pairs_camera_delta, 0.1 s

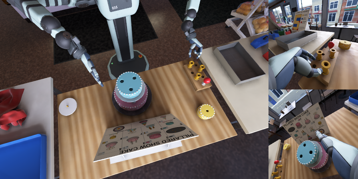R -130 -103 583, 95 4 31, -10 97 20, 25, tips 46 87 63, 22 121 81, 3 129 86, -15 122 82. L 402 -224 837, -16 92 35, -95 -23 19, 21, tips 12 -16 105, 13 -62 106, 5 -36 63, -8 -34 55. Base. Camera 799, -5 -40 -91

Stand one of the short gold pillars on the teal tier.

R: position x=+0 y=+0 z=+0 rotation rx=+0.0 ry=+0.1 rz=+0.0 grip=-1 thumb thumb_x=+0 thumb_y=+0 thumb_z=+0 index index_x=+0 index_y=-1 index_z=+0 middle middle_x=+0 middle_y=+0 middle_z=+0 ring ring_x=+0 ring_y=-1 ring_z=+1 | L: position x=-1 y=+6 z=+1 rotation rx=+0.2 ry=-0.4 rz=+0.4 grip=-1 thumb thumb_x=+0 thumb_y=+0 thumb_z=+0 middle middle_x=+0 middle_y=+0 middle_z=+0 ring ring_x=+0 ring_y=+0 ring_z=+0 | base forward=+0 left=+0 turn_left=+0.0
